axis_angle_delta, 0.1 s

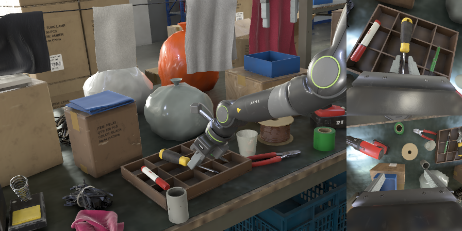R 598 39 1146, 0 0 -100, 0 100 0, 110. L 527 441 813, 58 21 -79, 34 -94 0, 22. Camera -281 950 1294, 82 -46 -33, -51 -85 -9

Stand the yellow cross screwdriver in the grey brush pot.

right position: 0.0 0.0 0.0; rotation: 0.71 -0.70 0.10 0.1
left position: 0.0 0.1 -0.1; gripper: 0.0
